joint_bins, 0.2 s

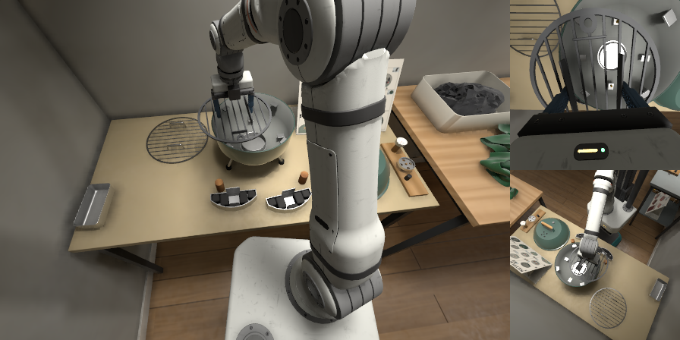R joints -28 23 98 0 59 12, 524 253 1013, 0 1 -100, 28 -96 -1, 93. Torso joints 472. Camera -6 155 1490, 54 3 -84, 6 -100 0

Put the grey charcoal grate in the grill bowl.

143 134 127 128 122 127 190 128
